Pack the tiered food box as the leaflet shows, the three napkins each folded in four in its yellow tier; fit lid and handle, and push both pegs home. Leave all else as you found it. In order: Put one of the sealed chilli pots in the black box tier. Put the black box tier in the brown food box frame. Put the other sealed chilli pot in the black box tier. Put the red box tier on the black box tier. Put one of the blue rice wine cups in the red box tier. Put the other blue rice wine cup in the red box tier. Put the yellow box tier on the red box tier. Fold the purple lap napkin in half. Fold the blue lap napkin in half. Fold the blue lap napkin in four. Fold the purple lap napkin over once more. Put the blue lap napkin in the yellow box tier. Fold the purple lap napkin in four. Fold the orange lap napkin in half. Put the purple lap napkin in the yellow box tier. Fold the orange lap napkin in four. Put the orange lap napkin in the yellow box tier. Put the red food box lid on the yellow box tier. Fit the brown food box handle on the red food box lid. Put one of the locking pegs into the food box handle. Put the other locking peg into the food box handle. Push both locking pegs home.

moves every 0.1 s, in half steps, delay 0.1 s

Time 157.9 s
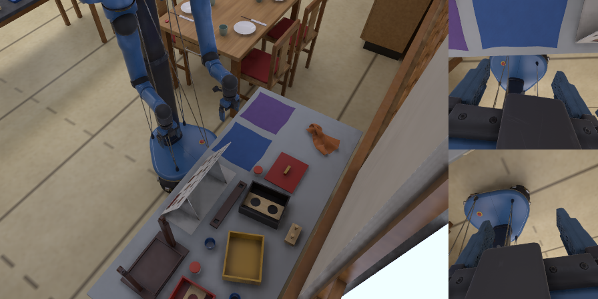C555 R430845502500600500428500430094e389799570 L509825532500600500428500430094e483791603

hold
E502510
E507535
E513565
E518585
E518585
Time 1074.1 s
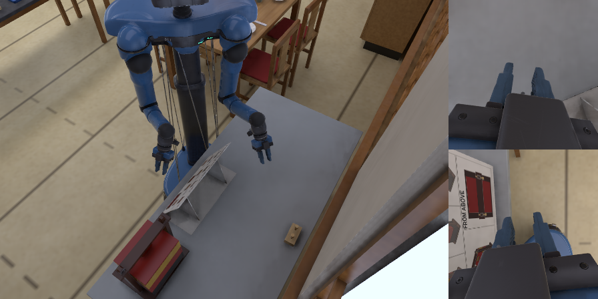C555 R423847455479588458410499543031e400822545 L556845470523585453411500455030e506822563

R500532500e500540498 L500532500e500540498
R500520500e503534494 L500520500e503534496
hold
hold
hold
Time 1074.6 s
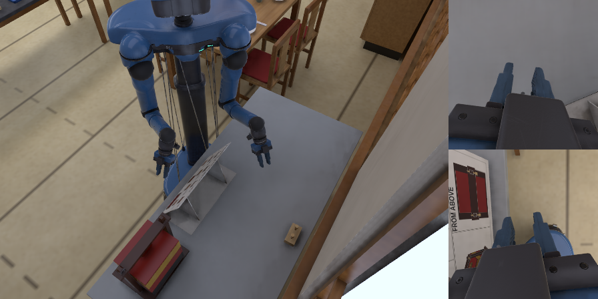C555 R423853454479588458410499543031e400831545 L556852470523585453411500455030e506831562

hold
hold
L506502487
L513502472500498500500
L518502459
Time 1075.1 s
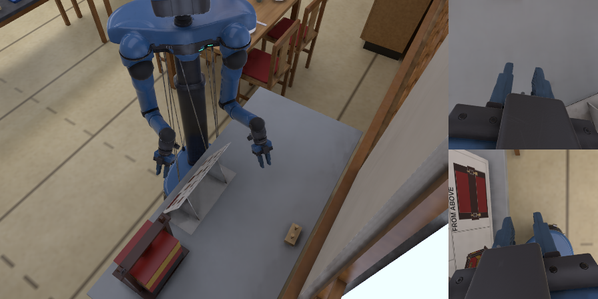C555 R423853455479588458410499543031e400831545 L557852468524585453411500455030e507831561

L521502449500498500500
L523502439500496500500
L526502434
L529502432500498500500
L529502432502496500500
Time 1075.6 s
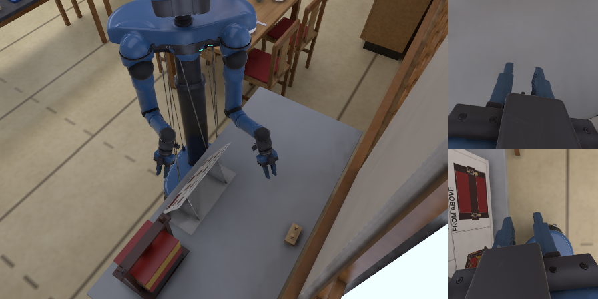C555 R423853455479588458410499543031e400831545 L564853450525585454412500452030e516833543

L529502432500496500500
L529502432500496500500
L529502432500496500500
L529502432
L527502432500498500500
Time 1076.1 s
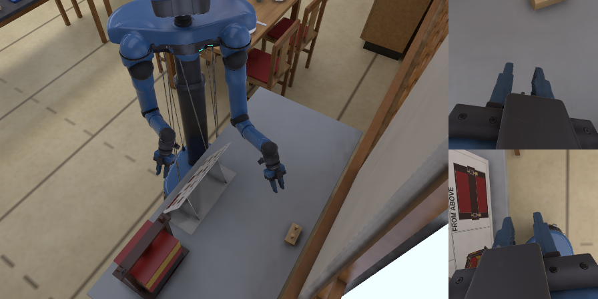C555 R423853455479588458410499543031e400831545 L571854432526586456414500449030e523831529

L527502432500496500500
L529502432500496500500
L528504434500496500500
L525506440
L524508447500498500500
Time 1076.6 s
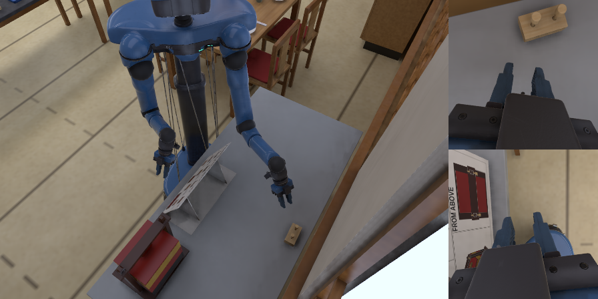C555 R423854454479588458410499543031e400831545 L579856411527586457415500447030e531823508

L522508457500496500500
L518508467
L513508472
L513506474500498500500
L513508476
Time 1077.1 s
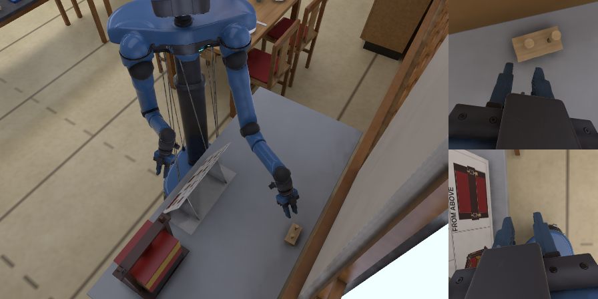C555 R423854455479588458410499543031e400831545 L583858402528586458417500445030e535818500

L513508476
L512506478500498502500
L509504481
L509504485
L506504489
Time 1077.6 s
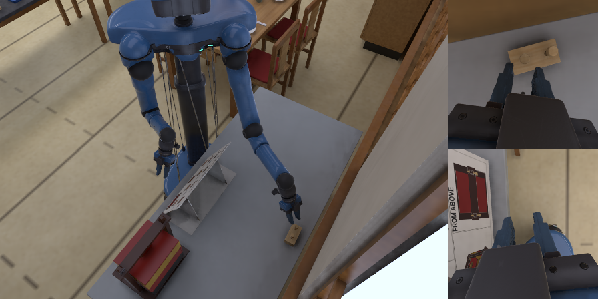C555 R423854454479588458410499543031e400831545 L586860396528587459417500444030e538813494

L503500492
L500500498
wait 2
L500502498
L503506496
L503510496
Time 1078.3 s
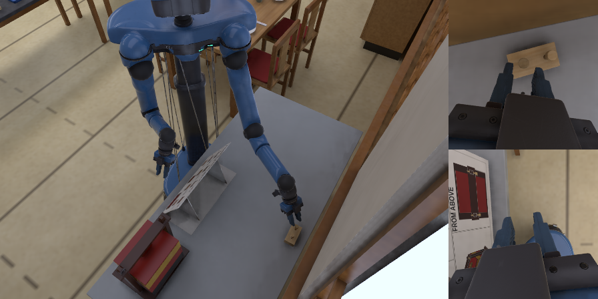C555 R423854455479588458410499543031e400831545 L587861394528586458417500444030e539811492

L503512494
L505514493
L505514493502500500497
L505516493
L505514493
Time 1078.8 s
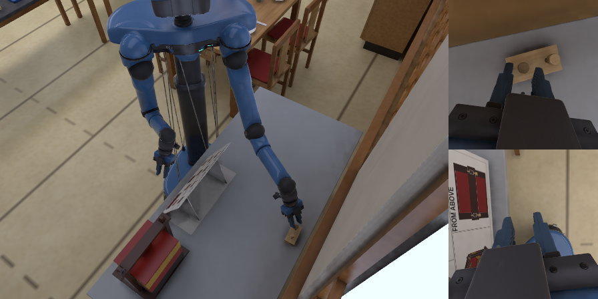C555 R423854455479588458410499543031e400831545 L588865392528587459417500444030e540808489

L505514495
L503512494
L503506496
L502504498
L500504498
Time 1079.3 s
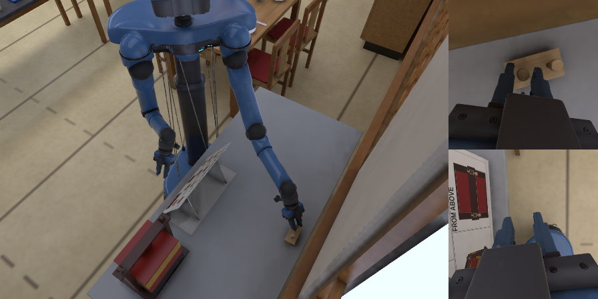C555 R423854455479588458410499543031e400831545 L589868391528587459417500444027e541806488

L500502498
hold
hold
hold
L500500500500498500473
hold
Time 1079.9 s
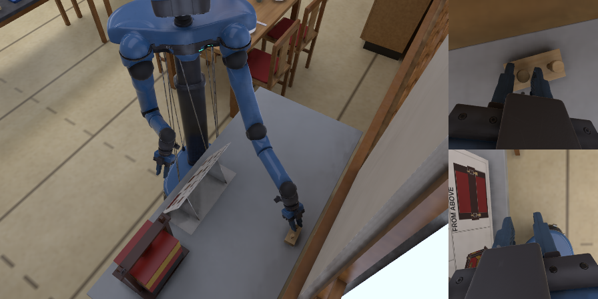C555 R423854455479588458410499543031e400831545 L589868391528587459417500444027e541805487

hold
hold
hold
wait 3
L500496500
L500492500
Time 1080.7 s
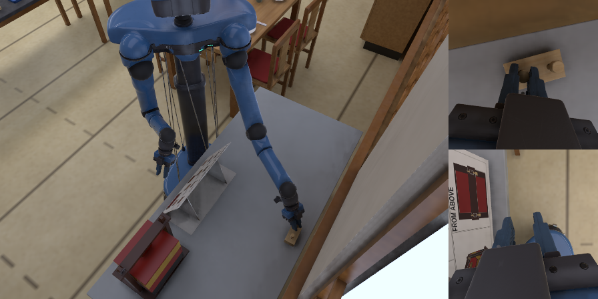C555 R423854455479588458410499543031e400831545 L590868391528587459418500443016e541805487

L500490502
L500488502
L500488500
L500488500
L500488500
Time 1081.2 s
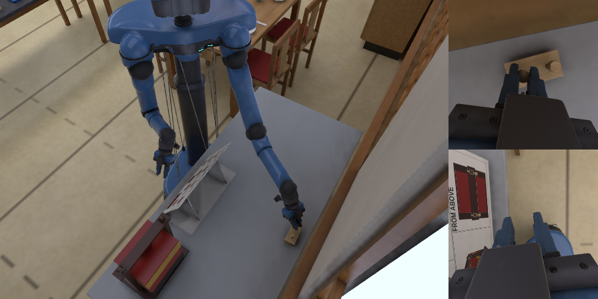C555 R423854455479588458410499543031e400831545 L590865391528587459418500443016e541806487

L500488500
L500488500
L500488500
L500488500
L500488500
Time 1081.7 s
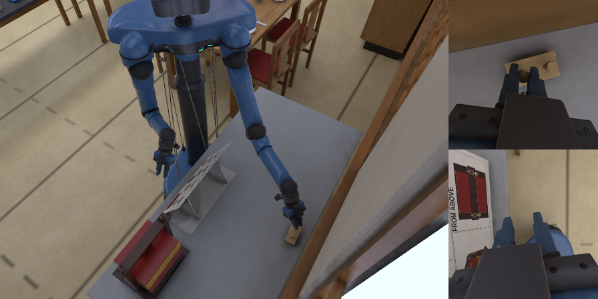C555 R423854455479588458410499543031e400831545 L590862391528587459418500443016e541806488

L500488500
L500488500
L500488500
L500488502
L500488500
